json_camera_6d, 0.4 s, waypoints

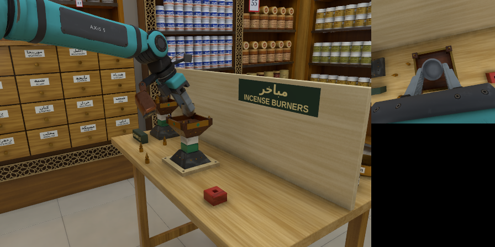R 2 -58 896, 47 73 50, 54 21 -82, 43. Camera 395, -3 -96 -27
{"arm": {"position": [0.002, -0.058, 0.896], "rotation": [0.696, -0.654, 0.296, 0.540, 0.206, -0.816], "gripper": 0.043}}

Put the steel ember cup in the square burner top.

{"arm": {"position": [0.003, -0.050, 0.899], "rotation": [0.696, -0.654, 0.296, 0.540, 0.206, -0.816], "gripper": 0.033}}
